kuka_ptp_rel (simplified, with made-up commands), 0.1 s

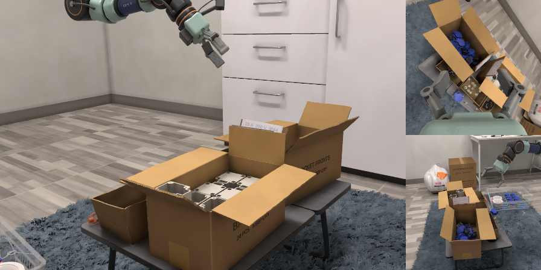R joints -9 -21 120 7 -56 135, 361 81 602, 65 20 -73, 65 -65 40, 96. Torso joints 63. Base. Camera 1020 -769 696, -63 73 -27, 76 65 -3

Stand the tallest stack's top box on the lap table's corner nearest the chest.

PTP_REL {A1 -0.59, A2 -0.41, A3 0.22, A4 -0.39, A5 0.17, A6 0.69}
SET_base({forward 15.5, left -15.3, turn_left 0.00})
